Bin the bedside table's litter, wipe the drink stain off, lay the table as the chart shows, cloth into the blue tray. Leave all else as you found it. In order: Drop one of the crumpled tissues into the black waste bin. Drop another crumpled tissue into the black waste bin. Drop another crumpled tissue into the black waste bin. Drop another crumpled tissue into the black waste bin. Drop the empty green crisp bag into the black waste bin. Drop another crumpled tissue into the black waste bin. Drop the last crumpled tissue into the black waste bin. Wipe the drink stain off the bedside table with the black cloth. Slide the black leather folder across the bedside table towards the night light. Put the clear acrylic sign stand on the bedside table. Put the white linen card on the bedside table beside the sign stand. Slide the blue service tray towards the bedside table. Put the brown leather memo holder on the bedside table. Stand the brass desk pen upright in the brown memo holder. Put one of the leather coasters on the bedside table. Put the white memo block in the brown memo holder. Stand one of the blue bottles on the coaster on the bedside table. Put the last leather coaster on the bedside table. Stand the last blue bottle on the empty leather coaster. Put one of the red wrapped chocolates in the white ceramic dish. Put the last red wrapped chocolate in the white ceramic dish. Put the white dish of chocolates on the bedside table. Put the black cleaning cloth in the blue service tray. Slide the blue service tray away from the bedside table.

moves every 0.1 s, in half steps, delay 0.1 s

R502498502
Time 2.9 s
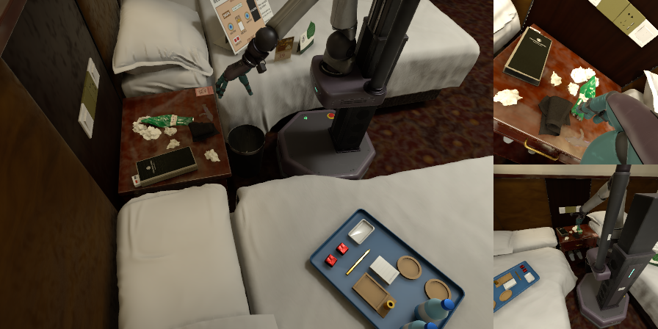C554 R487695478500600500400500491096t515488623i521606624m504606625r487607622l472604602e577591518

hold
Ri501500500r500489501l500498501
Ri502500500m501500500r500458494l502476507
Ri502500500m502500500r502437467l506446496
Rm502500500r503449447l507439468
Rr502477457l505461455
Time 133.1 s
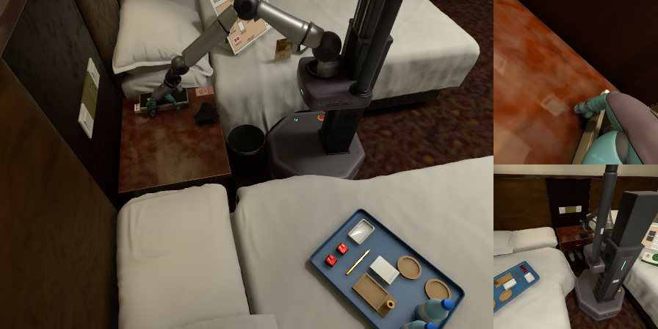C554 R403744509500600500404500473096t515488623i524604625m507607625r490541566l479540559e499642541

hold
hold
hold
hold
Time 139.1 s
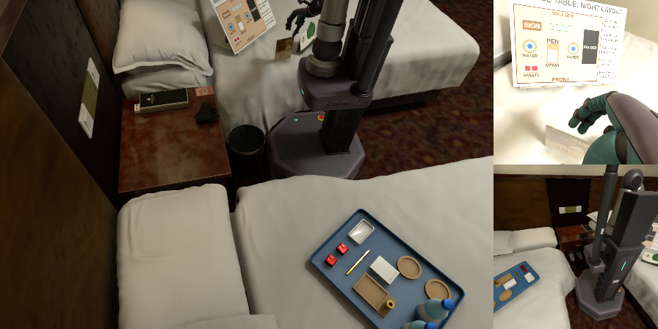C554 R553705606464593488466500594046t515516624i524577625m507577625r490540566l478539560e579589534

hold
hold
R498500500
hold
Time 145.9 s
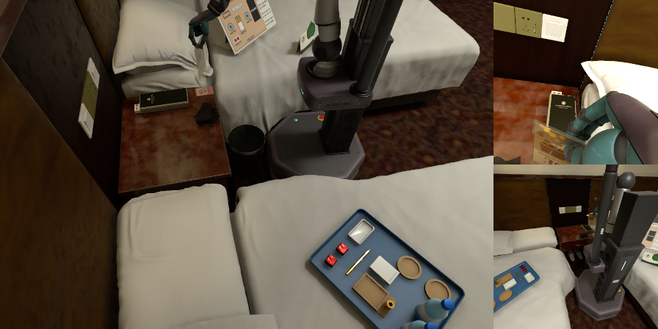C554 R450675526493593463401498514000t515540624i523555625m506554625r490542556l478542551e561591537

R462514360500478502500t500513495r500501499
R455518363500480502500
R448522366500482502500
R444526369500484502500
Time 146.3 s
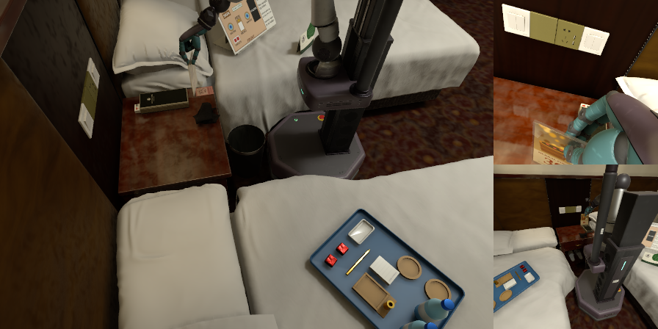C554 R444677503497593463400497501000t515540624i523555625m506554625r490543556l478542551e552593535

R437530372500486502500
R434536377500486502500
R427540380500488502500
R424544386500490502500
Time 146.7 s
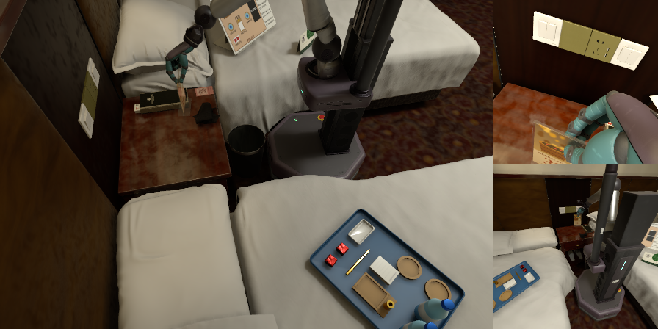C554 R433682481500593463400497492000t515540624i523555625m506554625r490543556l478542551e537599529

R419546389500492502500
R417548392500494502500
R416548394500494502500
R414550396498494502500
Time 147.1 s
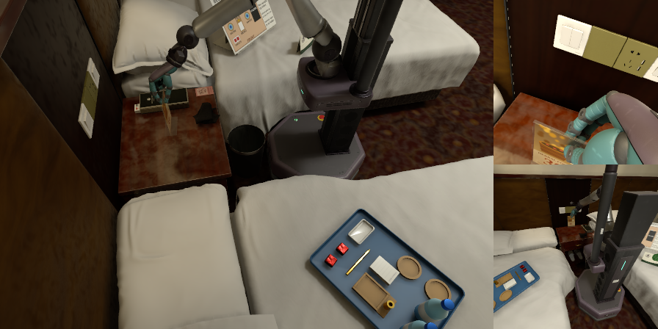C554 R420690462502593463401497487000t515540624i523555625m506554625r490543556l478542551e522610519

R414550398498494502500
R412550398498494502500
R418550405500496502500
R428550417500496502500
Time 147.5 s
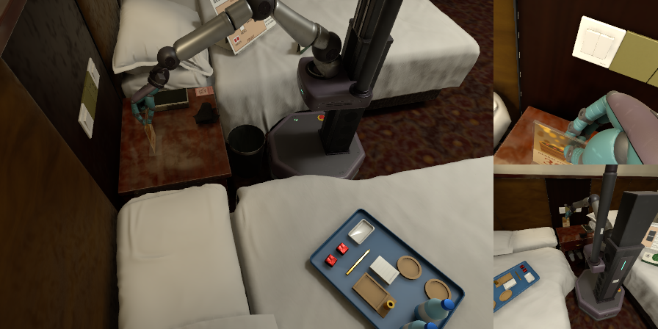C554 R405699444503593462402496483000t515540624i523555625m506554625r490543556l478542551e508627507

R440550431
R460552454
R479554473
R491540492
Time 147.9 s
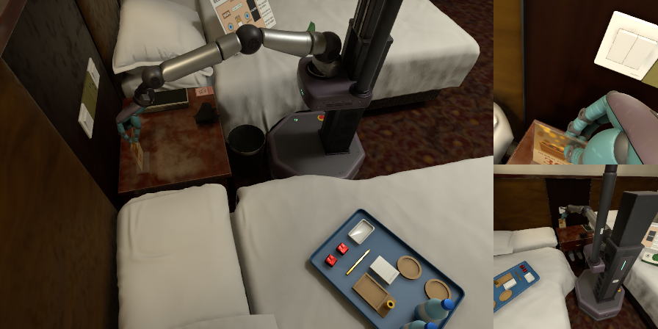C554 R395708431504593463402496481000t515540624i523555625m506554625r490543556l478542551e500652496

R498522500
hold
R502498502500500502500
hold
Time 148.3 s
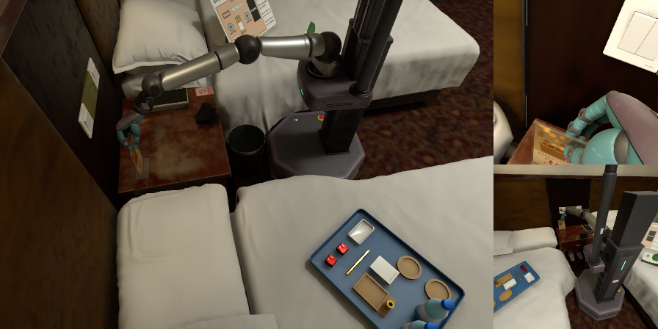C554 R393714430503593463402496481000t515540624i523555625m506554625r490543556l478542551e499658494

hold
hold
hold
hold
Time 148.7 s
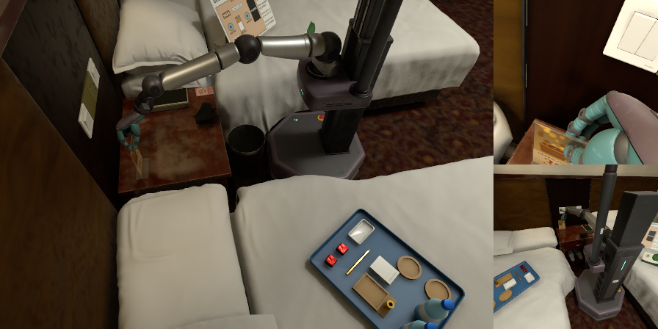C554 R393714430503593463402495481000t515540624i523555625m506554625r490543556l478542551e499657494

R506496503
hold
hold
R504496503
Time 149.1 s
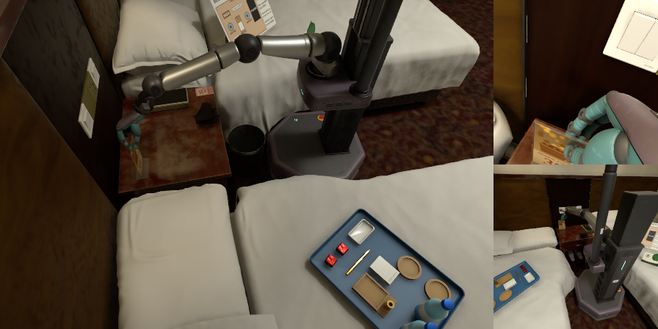C554 R394714430503593463402495481000t515540624i523555625m506554625r490543556l478542551e499656494

hold
hold
hold
R502498502500498500500
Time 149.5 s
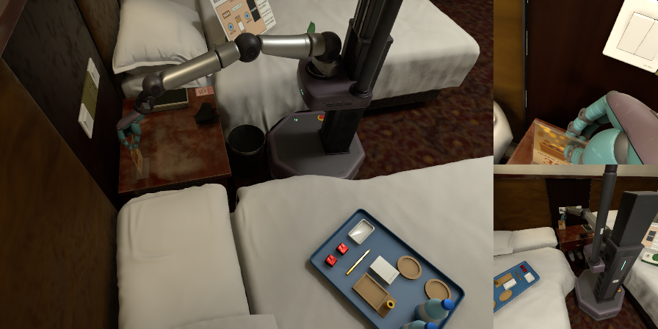C554 R394713430503593463402495481000t515540624i523555625m506554625r490543556l478542551e499656495

R504500503
R504502503500496500500
R504502503498496500500t500512496i499493497
R504502503498494500500
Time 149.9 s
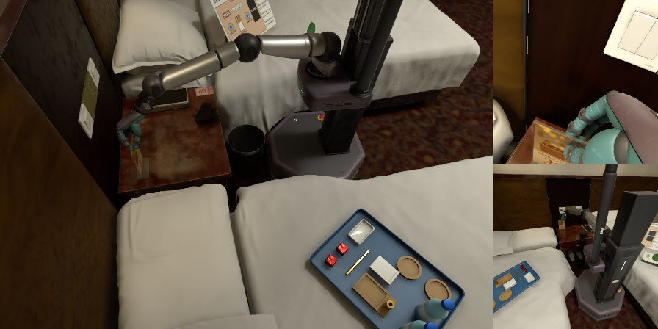C554 R394714430503593463402495480000t515540624i523555625m506554625r490543556l478542551e499656495

R504504503
R502504502500498500500
R502504502
R502506502
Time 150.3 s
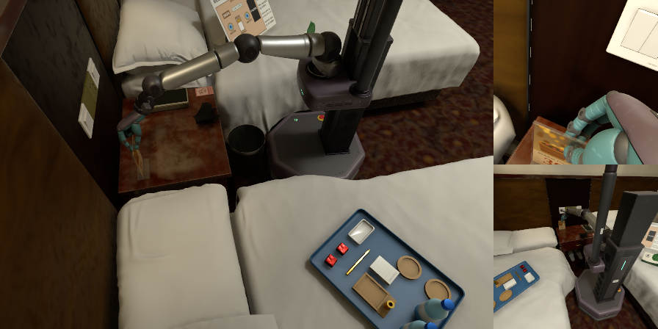C554 R394715430504593462403495477000t515539624i524554625m506554625r490543556l478542551e498657495

R504508503
R504496503
R504496503
hold
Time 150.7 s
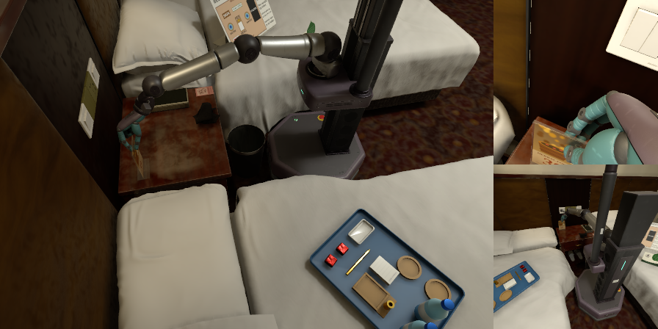C554 R394715430504593462403495478000t515540624i524554625m506554625r490543556l478542551e498658495

hold
hold
hold
Rt500506498i499496499m500496498
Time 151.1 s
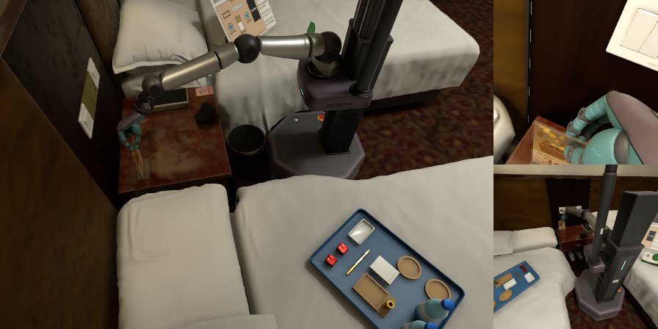C554 R394715430504593463403496478000t515540624i524554625m506554625r490543556l478542551e498658495

Rt500501500i500499500m500499500
Rt500498500i500502500m500502500
Rt500496500i500504500m500504500
Rt500490499i500511500m500511499r500499502l500499501
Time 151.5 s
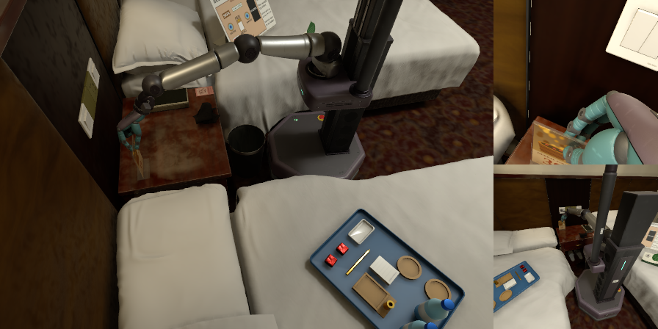C554 R394715431504593463403496478002t515538625i524555625m506555626r490543556l478542551e498658495

Rt500490500r500498506l501497503
R502498500t500493500i500506500r500499504l501498506
Rt500498500m500502500r500499503l501498505
Rr500499505l500500502
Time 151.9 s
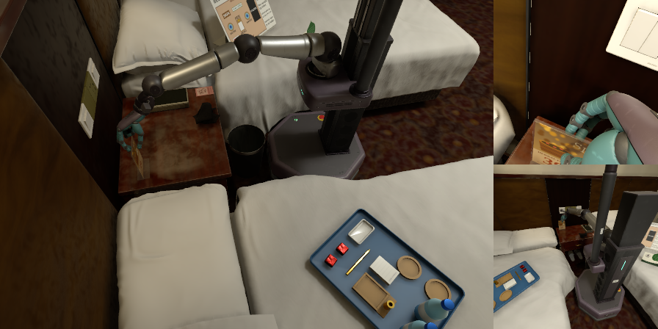C554 R394715431504593463403496478022t515528624i524566625m506565625r490541560l479540554e498658495

Rl500500502
Rr500500504l500500502
Rl501499502
Rr500500502l500500502
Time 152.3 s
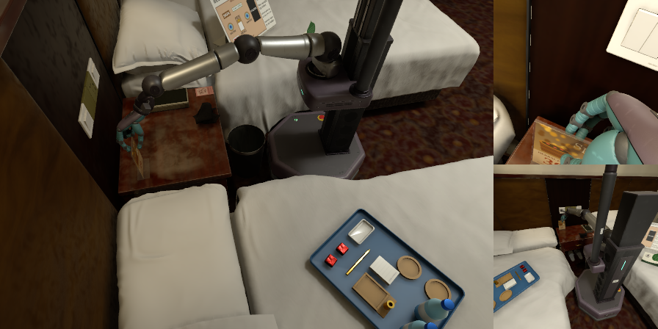C554 R394715430504593463403496478022t515528624i524566625m506566625r490540565l478539558e498658495

hold
R504494503l500500501
R504470503
R507444507t500493500i500507500m500506500
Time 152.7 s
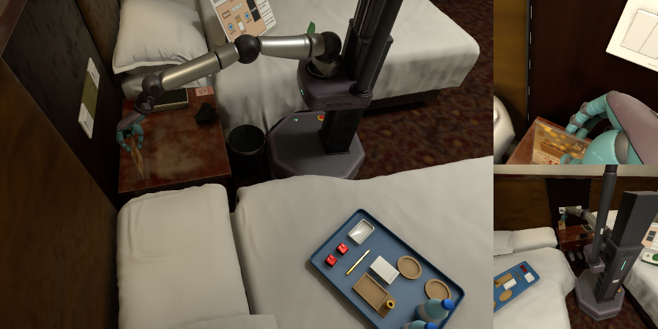C554 R394715430504593463403496478022t515528624i524566625m506566625r490540566l478539559e498658495

R520432524500498500500t500488500i500512500m500512500
R540440544502496500500
R557452562504496501500m500506500
R576466580506494501500
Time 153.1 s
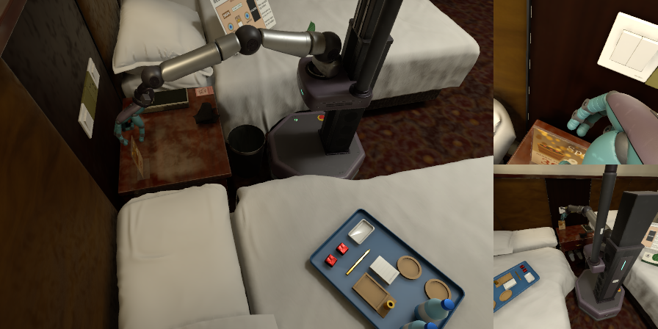C554 R396706433505593463403496477042t515519624i524576625m506576625r490540567l478539560e500647498

R590476595506492501500
R598484604506492501500
R602486607506492501500
R601486609506492499500
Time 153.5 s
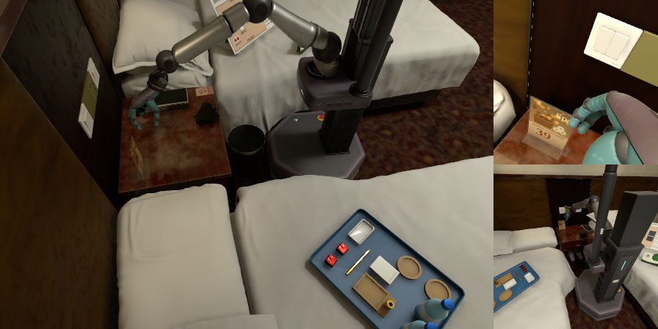C554 R409701448505594466404495474046t515516624i524577625m506577625r490540567l478539560e508625511

R599486611508492500500
R594488614508492500500
R590490617508494500500
R583490622506496499500
